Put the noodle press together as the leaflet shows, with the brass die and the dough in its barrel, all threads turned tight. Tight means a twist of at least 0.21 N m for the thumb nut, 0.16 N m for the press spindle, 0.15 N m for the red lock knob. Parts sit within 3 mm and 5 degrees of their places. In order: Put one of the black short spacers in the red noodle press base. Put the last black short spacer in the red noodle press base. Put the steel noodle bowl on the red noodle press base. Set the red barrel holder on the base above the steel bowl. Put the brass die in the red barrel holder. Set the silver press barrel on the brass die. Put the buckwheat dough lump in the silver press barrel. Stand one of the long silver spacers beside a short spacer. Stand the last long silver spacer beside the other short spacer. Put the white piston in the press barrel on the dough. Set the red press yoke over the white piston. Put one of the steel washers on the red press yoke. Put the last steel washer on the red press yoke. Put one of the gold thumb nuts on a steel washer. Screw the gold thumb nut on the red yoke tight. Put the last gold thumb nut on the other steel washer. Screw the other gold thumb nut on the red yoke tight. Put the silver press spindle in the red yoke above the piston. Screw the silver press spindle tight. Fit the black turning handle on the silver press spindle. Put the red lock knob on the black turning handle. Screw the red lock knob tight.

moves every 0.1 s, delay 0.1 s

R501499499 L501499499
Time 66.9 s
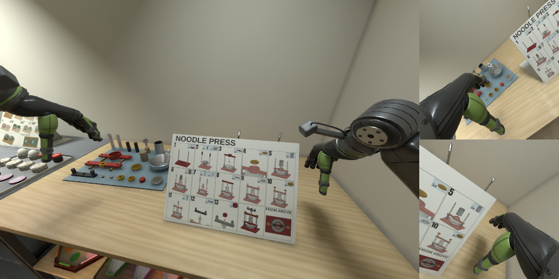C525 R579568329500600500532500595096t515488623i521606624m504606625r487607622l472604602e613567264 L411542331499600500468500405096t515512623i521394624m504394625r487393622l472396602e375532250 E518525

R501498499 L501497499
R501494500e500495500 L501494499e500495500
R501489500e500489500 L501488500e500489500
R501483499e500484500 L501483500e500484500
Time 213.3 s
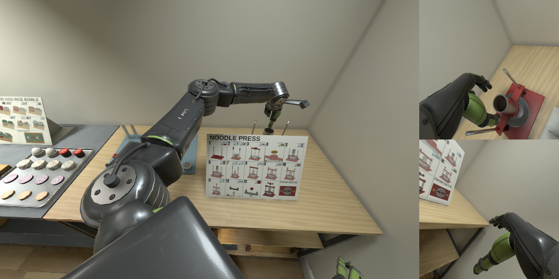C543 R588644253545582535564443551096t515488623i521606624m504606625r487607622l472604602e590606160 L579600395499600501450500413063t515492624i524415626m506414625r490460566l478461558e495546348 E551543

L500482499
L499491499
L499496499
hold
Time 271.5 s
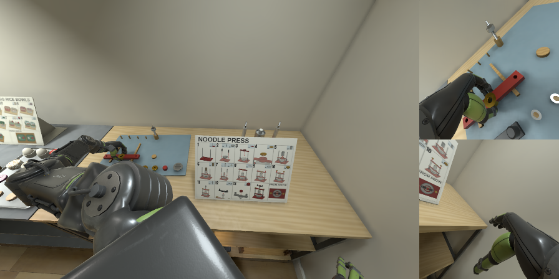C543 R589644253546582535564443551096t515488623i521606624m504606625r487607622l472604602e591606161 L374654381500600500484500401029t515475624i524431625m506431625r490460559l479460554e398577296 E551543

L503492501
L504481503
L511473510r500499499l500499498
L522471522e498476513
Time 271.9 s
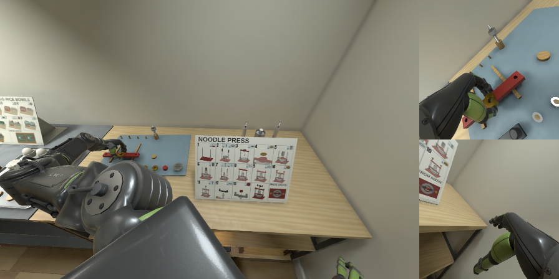C543 R589644253546582535564443551096t515488623i521606624m504606625r487607622l472604602e591606160 L376648383500600500484500401029t515475624i523431625m506431625r490459557l478459552e396572296 E551543

L531473531
L535476535r499499499
L535477536
L534477536
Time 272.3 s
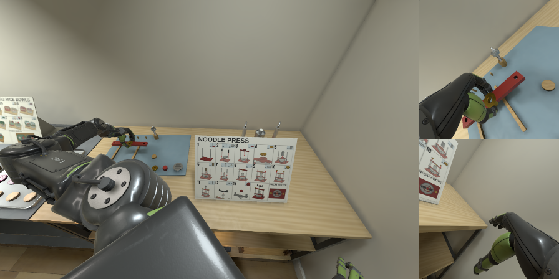C543 R589645253546582535564443551096t515488623i521606624m504606625r487607622l472604602e591606160 L390638398500600499484499401029t515475624i524431625m506431625r490458556l478459551e398563306 E551543

L535477535
L536477533
L539477530
L541478527
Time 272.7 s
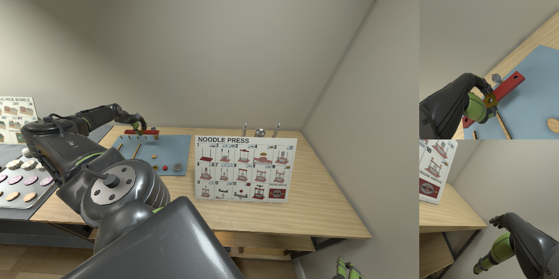C543 R589645253546582535564443551096t515488623i521606624m504606625r487607622l472604602e591606160 L405629412500600499484499401029t515475624i524431625m506431625r490458556l478458551e404557318 E551543

L544479522501501500500
L547480516
L550481510
L551482505500500499500
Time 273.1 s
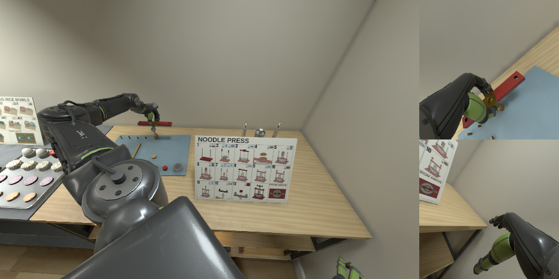C543 R589645253546582535564443551096t515488623i521606624m504606625r487607622l472604602e591606160 L425620420499600500484500401029t515475624i524431625m506431625r490458556l478458551e409553324 E551543

L552483499
L551485494
L551486492
L551487491
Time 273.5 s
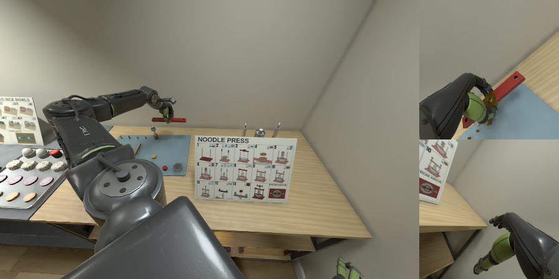C543 R588645253546582535564443551096t515488623i521606624m504606625r487607622l472604602e591606160 L447614419500600500484500401029t515475624i523431625m506431625r490458556l478458551e411552327 E551543

L552487490
L552487490
L551486490
L551486490
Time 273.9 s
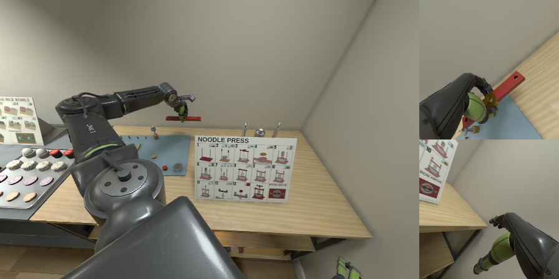C543 R588645253546582535564443551096t515488623i521606624m504606625r487607622l472604602e591606160 L469609415500600500484500401029t515475624i523431625m506431625r490458556l478458551e416552332 E551543

L551487490
L551487490
L551486490
L551486490
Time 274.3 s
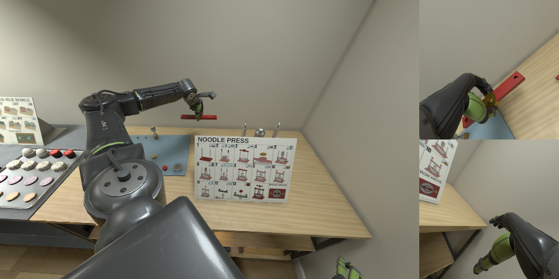C543 R588645253545582535564443551096t515488623i521606624m504606625r487607622l472604602e591606160 L494604411500600500484500401029t515475624i523431625m506431625r490458556l478458551e426554340 E551543

L551487490
Re501500501 L550487490e535499518
L550486490
L551485490500501500500
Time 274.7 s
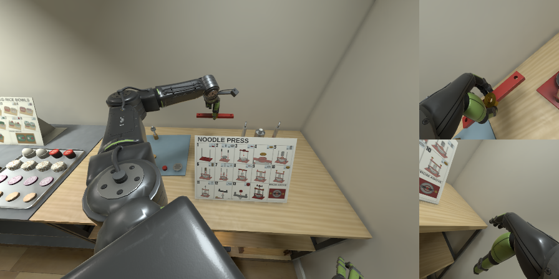C543 R588645253545582535564443551096t515488623i521606624m504606625r487607622l472604602e591605160 L513599407500600500484500401029t515475624i523431625m506431625r490458556l478458551e441554348 E551543

L550487490
L550487489500500500500
L550487489
L550488488
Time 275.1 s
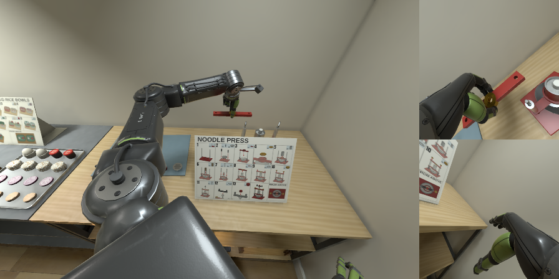C543 R588645253545582535564443551096t515488623i521606624m504606625r487607622l472604602e590606160 L535594403499600500484500401029t515475624i523431625m506431625r490458556l478458551e459553352 E551543

L551489487e548494503
L550491485e548493500
L547495483e544494497
L543500480
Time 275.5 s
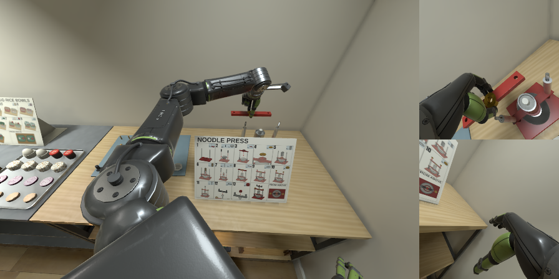C543 R588644253545582535564443551096t515488623i521606624m504606625r487607622l472604602e590606160 L557591397499600500484500401029t515475624i523431625m506431625r490458556l478458551e479550352 E551543

L534503482501500500500
L521509488
L508510494
L501504498
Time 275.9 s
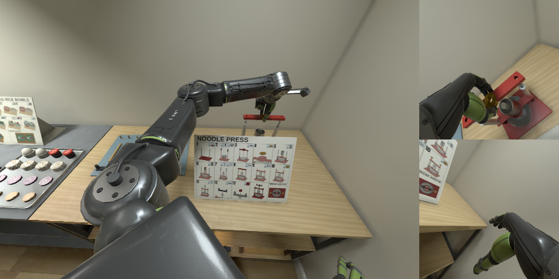C543 R588644253545582535564443551096t515488623i521606624m504606625r487607622l472604602e590605161 L567594393499600500484500401029t515475624i524431625m506431625r490458556l478458551e488551351 E551543

hold
hold
hold
L500498499
hold
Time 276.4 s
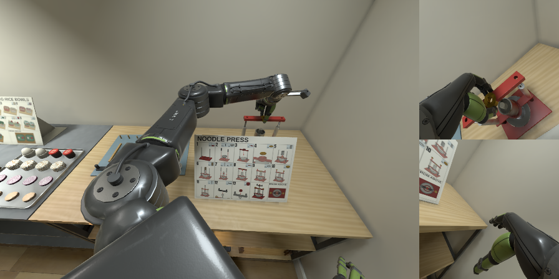C543 R588644253545582535564443551096t515488623i521606624m504606625r487607622l472604602e590605160 L567595393499600500484500401029t515475624i524431625m506431625r490458556l478458551e488552351 E551543

L498499498500499500500
L497499497
L498499497500499499500
hold
hold
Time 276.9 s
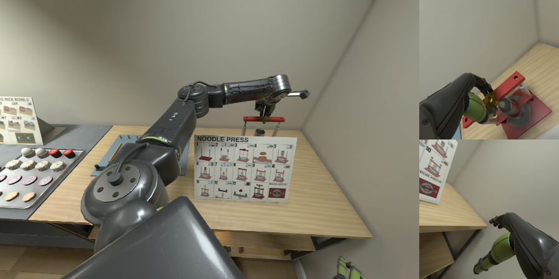C543 R588644253545582535564443551096t515488623i521606624m504606625r487607622l472604602e590605160 L567595392500600500485500401029t515475624i523431625m506431625r490458556l478458551e488552351 E551543

hold
hold
hold
L498498497
hold
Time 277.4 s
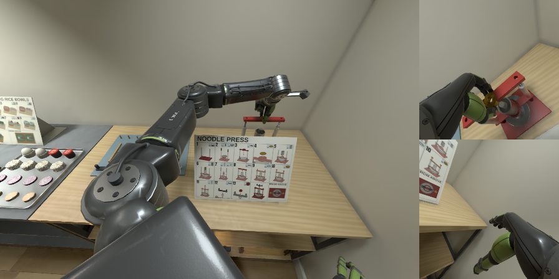C543 R588644253545582535564443551096t515488623i521606624m504606625r487607622l472604602e590605160 L566595392500600500485500401029t515475624i523431625m506431625r490458556l478458551e487552351 E551543

hold
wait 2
L499500500
L499503500
L500503500
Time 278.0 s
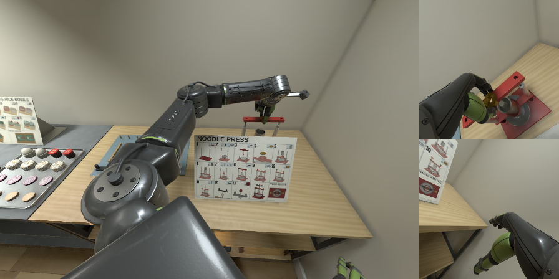C543 R588644253545582535564443551096t515488623i521606624m504606625r487607622l472604602e590605160 L566596392500600500485500401029t515475624i523431625m506431625r490458556l478458551e487552351 E551543

L500503499
L499503498
L499503498
L499503499
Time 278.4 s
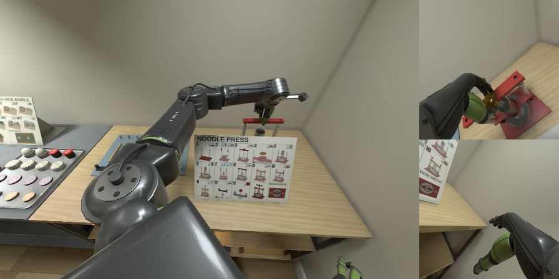C543 R588644253545582535564443551096t515488623i521606624m504606625r487607622l472604602e590605160 L566599392500600500485500401029t515475624i524431625m506431625r490458556l478458551e487553351 E551543

L499503499
L499502499
L499502499
L500502500
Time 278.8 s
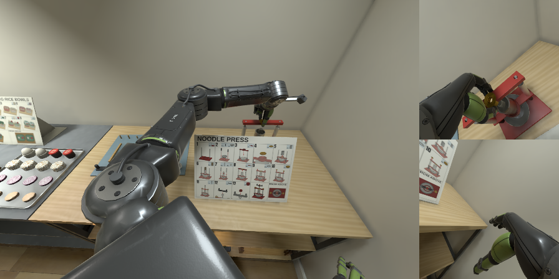C543 R588644253545582535564443551096t515488623i521606624m504606625r487607622l472604602e590605160 L566600392500600500485500401029t515475624i524431625m506431625r490458556l478458551e487554351 E551543

L499501500
L499500498
L498500497
L499499497
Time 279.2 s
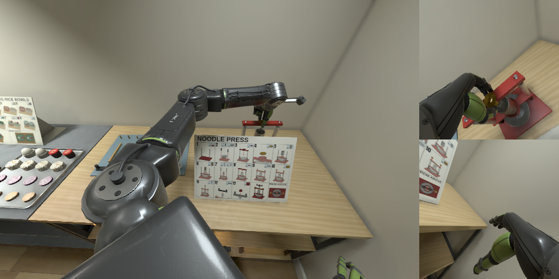C543 R588644253545582535564443551096t515488623i521606624m504606625r487607622l472604602e590605160 L566602392500600500485500401029t515475624i524431625m506431625r490458556l478458551e487555351 E551543

L500499498
L501500498
L500500499
L500501500
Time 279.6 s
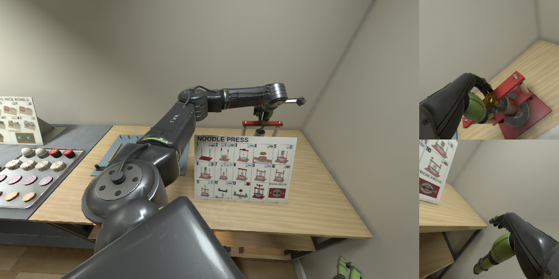C543 R588644253545582535564443551096t515488623i521606624m504606625r487607622l472604602e590605161 L567602392500600500485500401029t515475624i523431625m506431625r490458556l478458551e487555351 E551543

L499502500
L499504499
L499506499
L499507499
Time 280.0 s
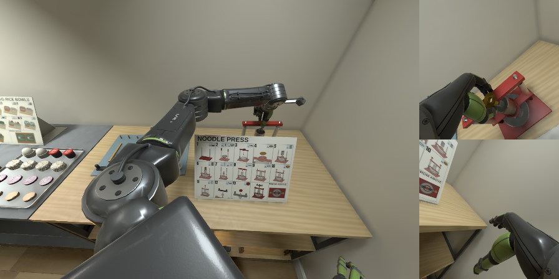C543 R588644254545582535564443551096t515488623i521606624m504606625r487607622l472604602e591605161 L567602392501600501486501401029t515475624i523432625m506431625r490458556l478458551e487556351 E551543

L499498499
hold
hold
hold
